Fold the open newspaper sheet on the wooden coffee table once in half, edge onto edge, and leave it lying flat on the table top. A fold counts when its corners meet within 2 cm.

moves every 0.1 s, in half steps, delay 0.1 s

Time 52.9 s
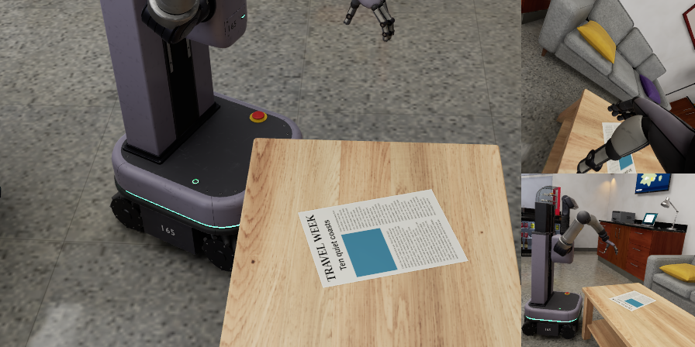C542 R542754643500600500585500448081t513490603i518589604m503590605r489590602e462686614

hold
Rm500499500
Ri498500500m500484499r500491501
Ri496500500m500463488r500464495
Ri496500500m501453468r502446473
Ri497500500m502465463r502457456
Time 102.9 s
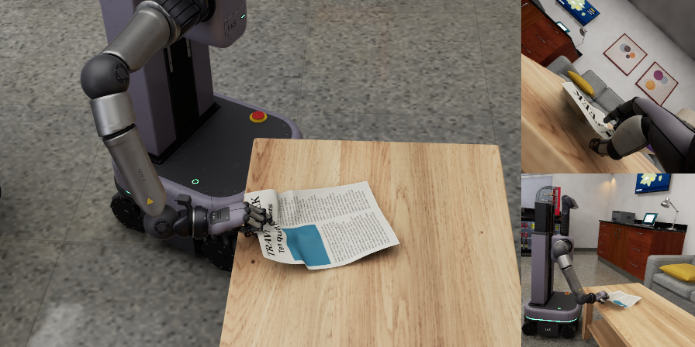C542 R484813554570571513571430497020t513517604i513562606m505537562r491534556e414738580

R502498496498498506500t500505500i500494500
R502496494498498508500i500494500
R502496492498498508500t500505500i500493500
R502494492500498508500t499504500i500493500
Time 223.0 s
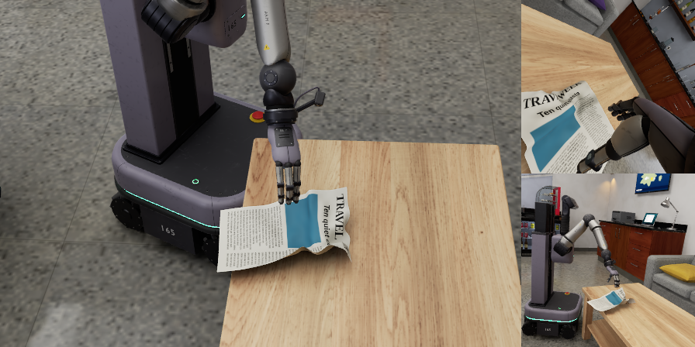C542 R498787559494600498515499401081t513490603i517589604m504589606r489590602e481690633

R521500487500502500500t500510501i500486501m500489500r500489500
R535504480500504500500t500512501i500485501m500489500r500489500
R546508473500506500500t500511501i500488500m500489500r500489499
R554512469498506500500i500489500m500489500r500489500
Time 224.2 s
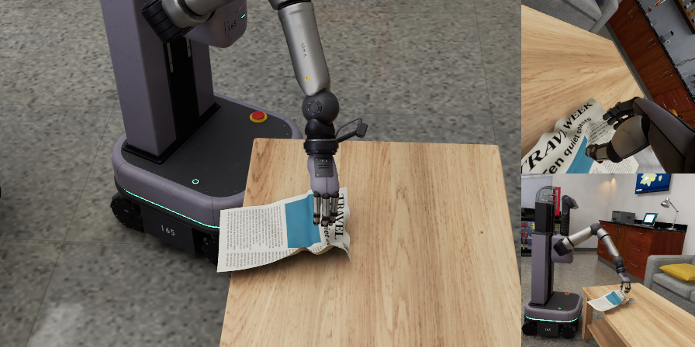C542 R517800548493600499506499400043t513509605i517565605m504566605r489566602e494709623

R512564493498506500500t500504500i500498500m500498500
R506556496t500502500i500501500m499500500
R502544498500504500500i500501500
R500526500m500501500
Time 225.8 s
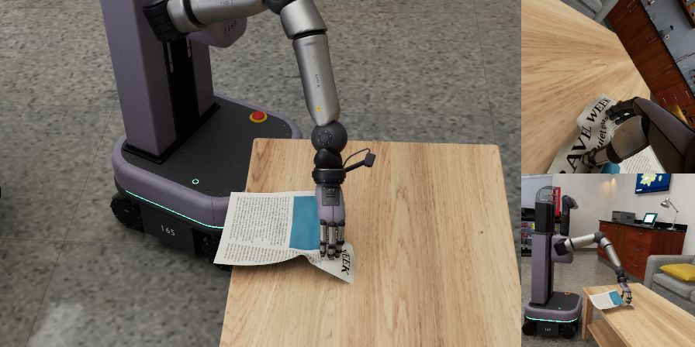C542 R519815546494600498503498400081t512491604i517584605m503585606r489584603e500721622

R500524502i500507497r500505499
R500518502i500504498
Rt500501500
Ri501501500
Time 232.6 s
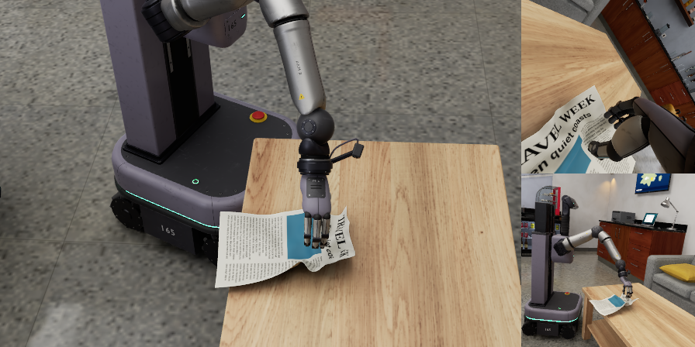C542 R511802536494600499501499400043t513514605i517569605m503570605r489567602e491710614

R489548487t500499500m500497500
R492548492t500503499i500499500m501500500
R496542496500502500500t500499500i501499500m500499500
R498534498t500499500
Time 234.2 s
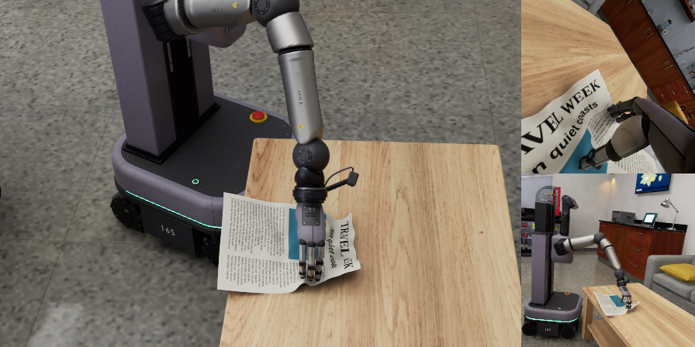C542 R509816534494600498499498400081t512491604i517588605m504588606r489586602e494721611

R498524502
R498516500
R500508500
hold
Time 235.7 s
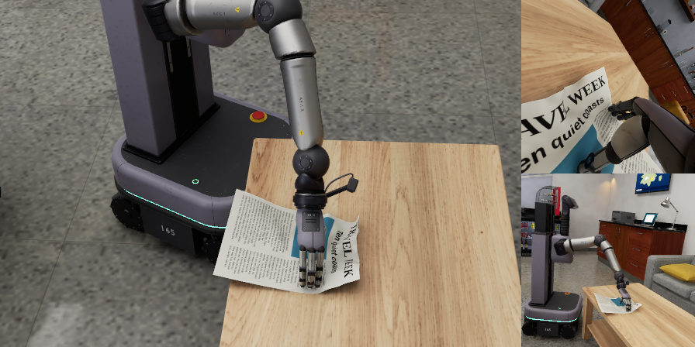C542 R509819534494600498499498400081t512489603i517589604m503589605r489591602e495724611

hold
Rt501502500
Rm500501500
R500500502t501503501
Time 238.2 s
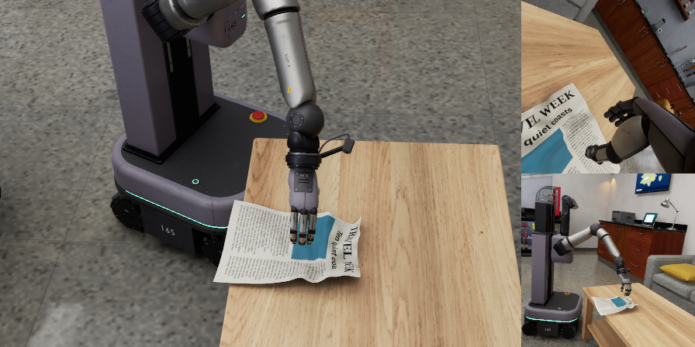C542 R505795535494600499495498400047t512510604i517570605m503569605r489570602e488706615

R482536503500510500500i500498500m500499500r500497500
R486538503500508500500t500504500i500498500
R490538503500508500500t500501500m500499500
R492538502500508500500t500503500i500497500m500498500
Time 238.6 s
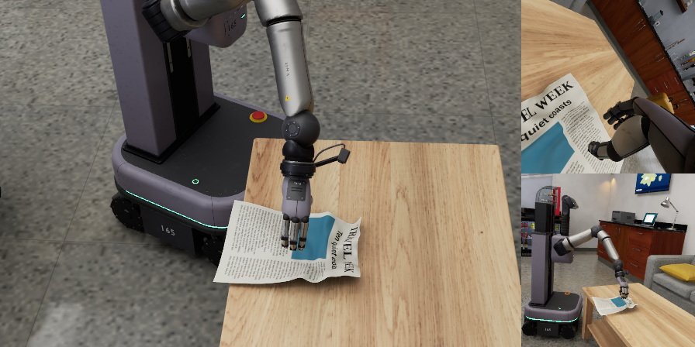C542 R502801535494600499489499401040t512514604i517566605m504568605r489566602e490710614

R494538502t500499500i501500500
R496538502500506500500
R496538502498506500500t500498500i500501500
R498534502
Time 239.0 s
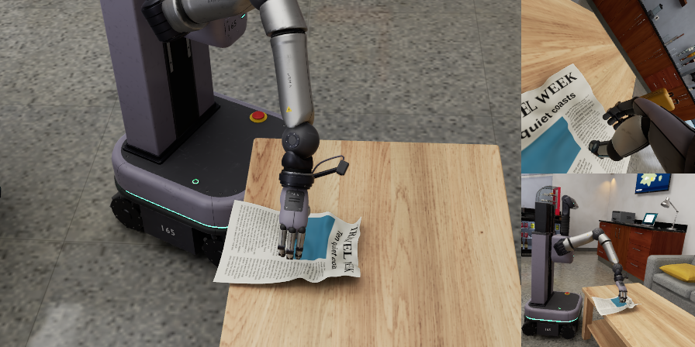C542 R501807535494600500485499401039t512514604i518565605m504566605r489566602e493715613

R500528500500504500500
R500518502
hold
R500502502
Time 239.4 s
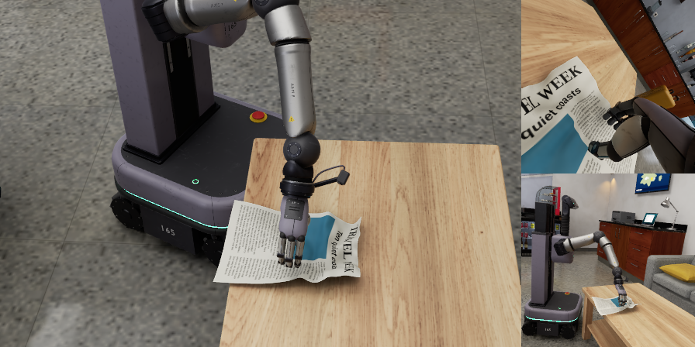C542 R501812535494600500483499401040t512513604i517566605m504566605r489566602e494718613

hold
hold
R500500502t500499500i500501500m500501500r500501500
R500508502498500500500t500491500i500509500m500509500r500509500
R500516500t500482500i500518500m500517500r500517500
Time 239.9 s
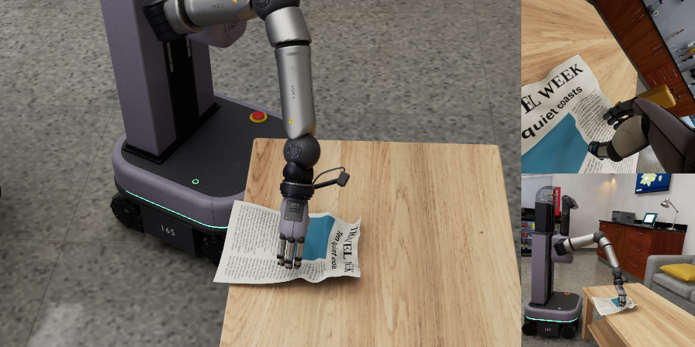C542 R501813535494600500483499401044t512511605i517568605m504568605r489568603e494719613

R500522500t500478499i500519500m500522500r500518500
R500524500
R500526500i500507498r500508499
R500524502i500503499r500505499
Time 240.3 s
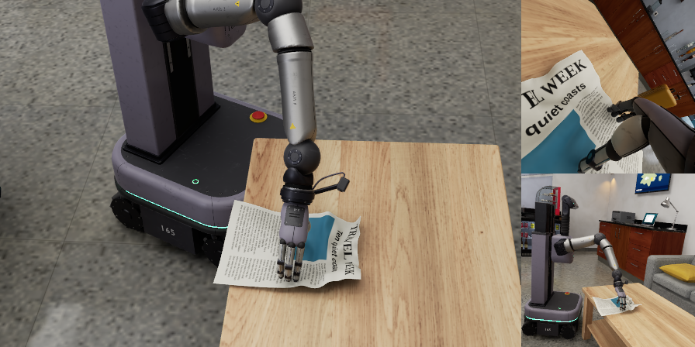C542 R501817535494600499483498401081t512490603i518587605m503589606r489587603e496722612

R498518502
hold
hold
hold
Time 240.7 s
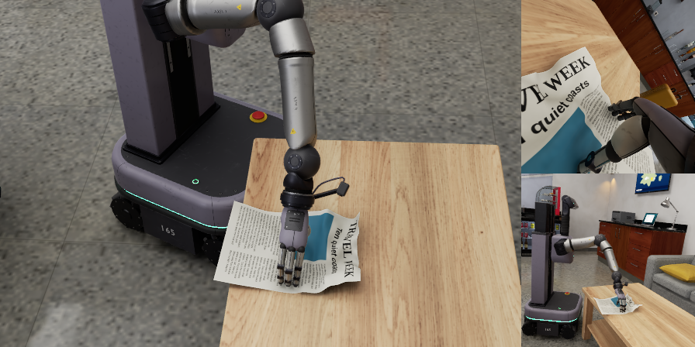C542 R501819535494600499483498401081t512489603i518589604m503590605r489590602e496724612

Rt501500500
hold
hold
hold
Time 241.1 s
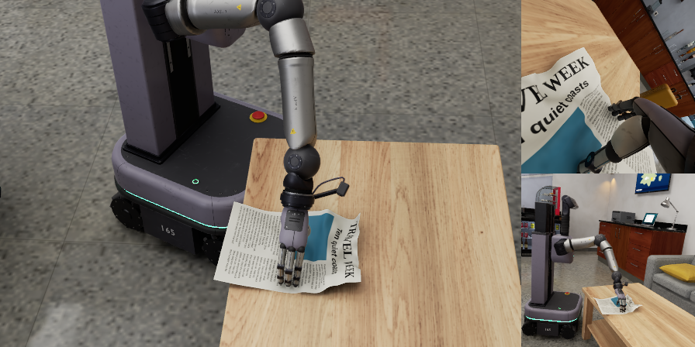C542 R501819535494600499483498401081t513489603i518589604m504590605r489590602e496724612

hold
Rt501501500
hold
hold
Rm499500500
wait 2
Rt501502500m500499500
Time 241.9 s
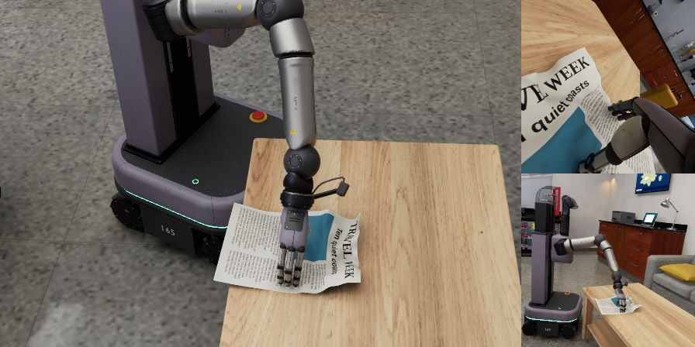C542 R501819535494600499483498401081t513489603i518589604m503590605r489590602e496724612

Rt501503500
hold
R500494500t501503501
R500482502t501504501
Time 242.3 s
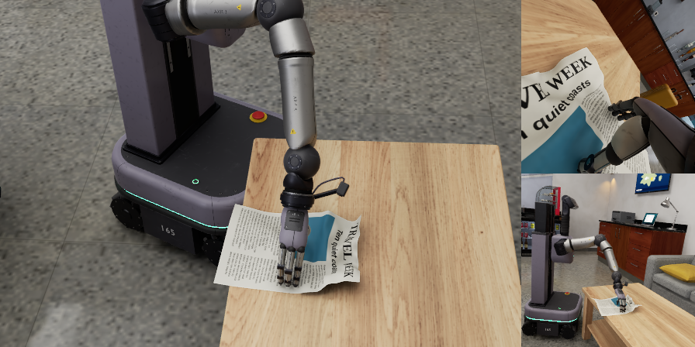C542 R501819535494600499483498401081t513491603i518589604m503590605r489590602e496724612

R500462502
R500442502t500499500
R500426502t499496500
R500418502e473436510
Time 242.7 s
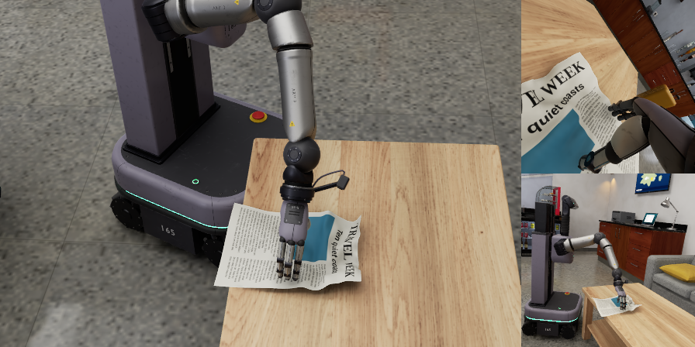C542 R501811535494600499483498401081t513492603i518589604m503589605r489590602e494718613

R500428502t499498500
R500446502
R500470502
hold
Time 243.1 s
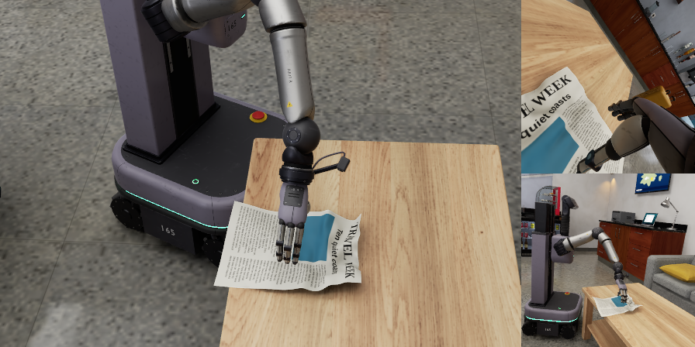C542 R501802535494600499483498401081t513490603i518589604m503589605r489590602e491710614

hold
hold
hold
R508496498t500508501i500488501m500491500r500491500
R518498497t500512501i500485501m500488500r500487500
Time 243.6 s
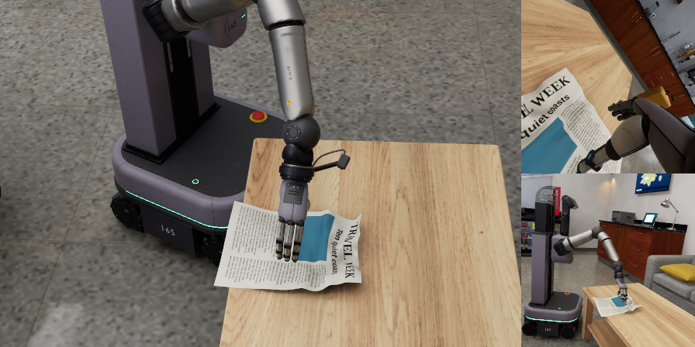C542 R501801535494600499483498401081t513491604i518586605m503587605r489588602e491710615

R532498494t500512501i500486501m500488500r500487500
R545500493t500512500i500488500m500488500r500487500
R553500491500498500500t500512500i500495500m500488500r500488500
R555502491t500510500i500496500m500495500r500495500
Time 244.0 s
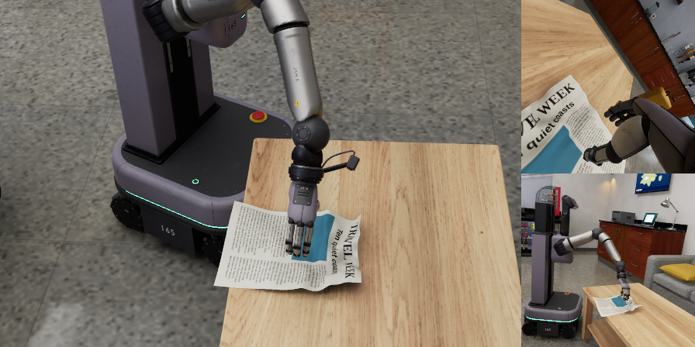C542 R507802534494600499483498401050t513507605i517569606m503571605r489570602e492713614

R557504491t500504500i500497500m500495500r500496500
R557508491500498500500t500500499i500499500m500499500
R557510489t500502500i500497500m500498500
R555512489500498500500t500501500i500499500
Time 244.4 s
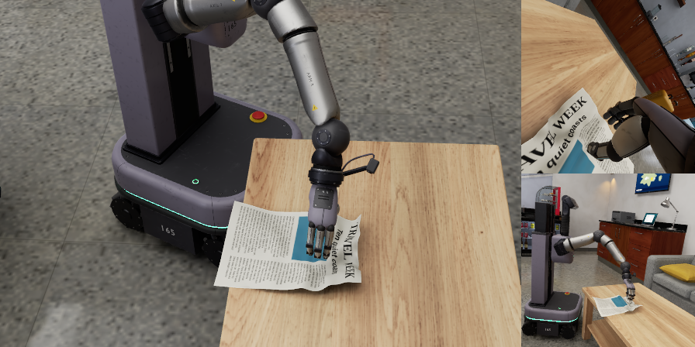C542 R518803532493600500485499401042t513512604i517567606m503567605r489566602e494718612

R553518491t500504500i500497500m500498500
R549522493500498500500t500502500m500499500
R543530493t499500500i500499500
R536534494498496500500t500499500i500501500
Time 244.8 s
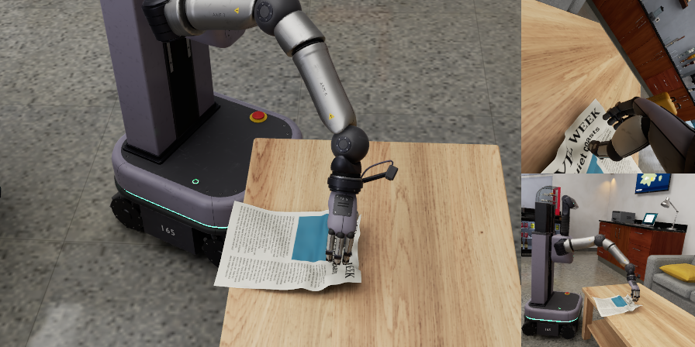C542 R525807530493600500485499401039t513514604i517565606m503566605r489566602e495726610

R524534495
R514530499
R506518500
hold
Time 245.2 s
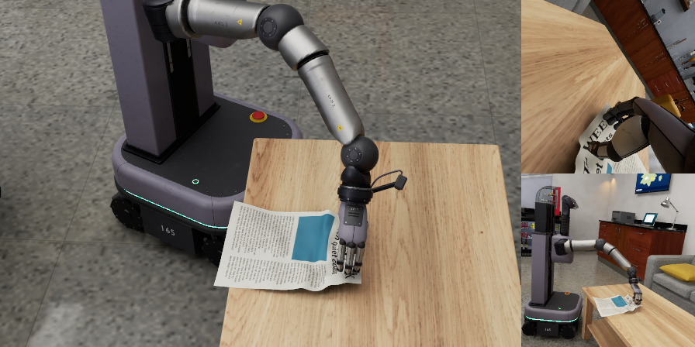C542 R528812530493600499487498401040t513513604i517566606m503566605r489566602e496732608

hold
hold
hold
R500508500502500500500t500495500i500505500m500505500r500505500
R500516500502500498500t500486500i500513500m500513500r500513500
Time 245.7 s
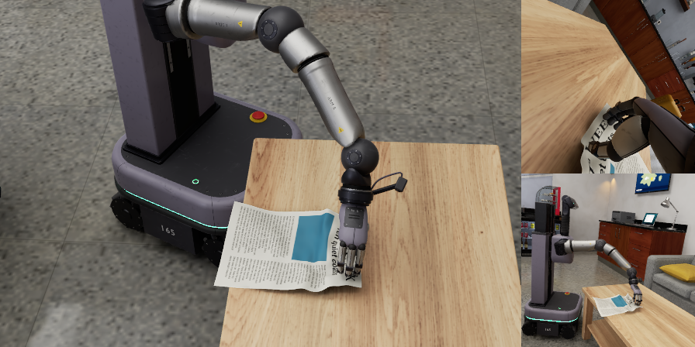C542 R528813530493600499487498401042t513512604i517567606m503567605r489567602e496732608

R500524500t500479499i500520499m500521500r500519500
R500524502t500481499i500517499m500519500r500518500
R500524502i500511498
R500522502i500504499
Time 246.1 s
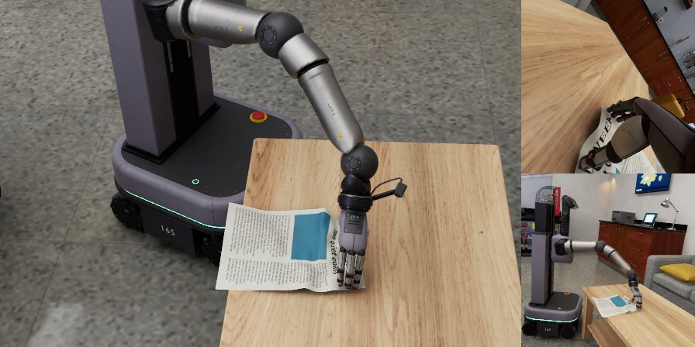C542 R528817530494600500487499401081t513490604i518589604m503589606r489588602e496735607

R500516502
R500508502
hold
hold
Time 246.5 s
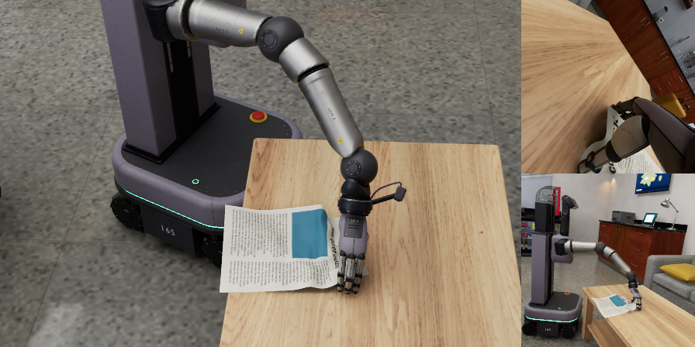C542 R528819530494600500487499401081t512489603i517588605m503590605r489589602e496737607

hold
hold
hold
Rm501499500
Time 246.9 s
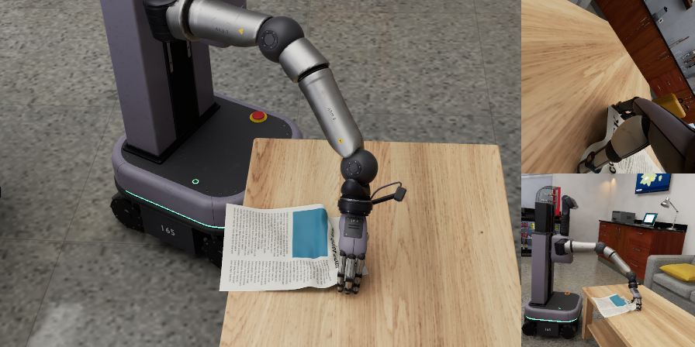C542 R528819530494600500487499401081t512489603i517588605m503590605r489589602e496737607

hold
hold
Rt501501500
Rt501502500
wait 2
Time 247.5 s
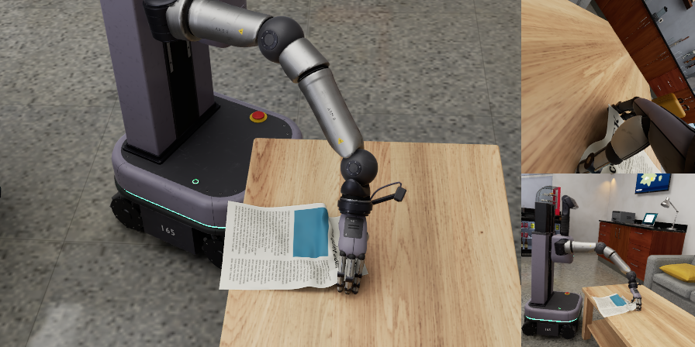C542 R528819530494600500487499401081t513489603i517588605m503590605r489589602e496737607

hold
Rm500499500
Rt501502500
Rt501503501
R500494502t501503501
R500482502t501504501
R500462502t500505501m500499501
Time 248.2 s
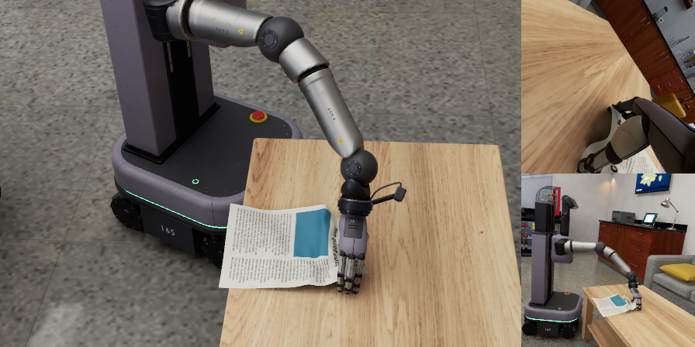C542 R528819530494600500487499401081t514491603i517588605m503589605r489589602e496737607

R500442500t499500500
R500424500t499496500m500501500
R500418500t499495500
R498428502
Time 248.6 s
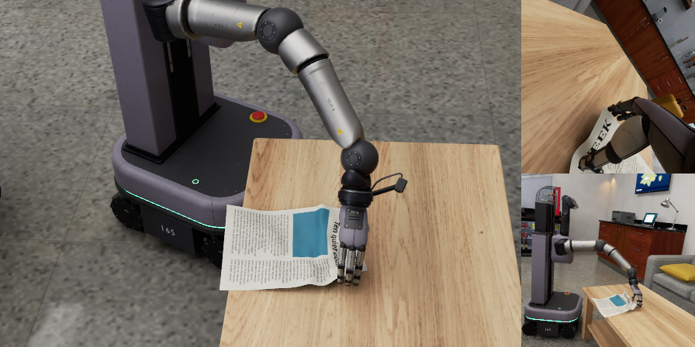C542 R528810530494600500487499401081t513491604i517588605m503589605r489589602e495729608

R498446502
hold
R500484502
hold
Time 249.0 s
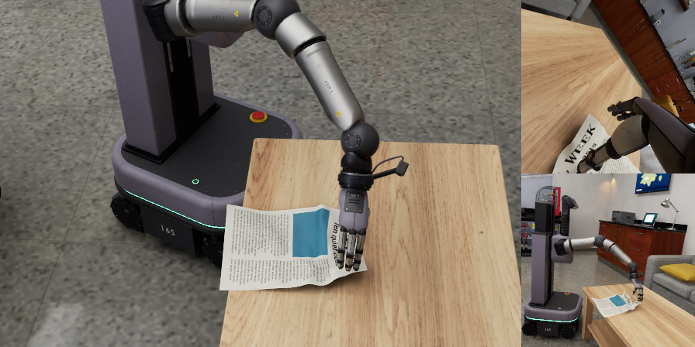C542 R528802530494600500487499401081t513490603i517588605m503590605r489589602e495725609

R500496502
hold
hold
hold
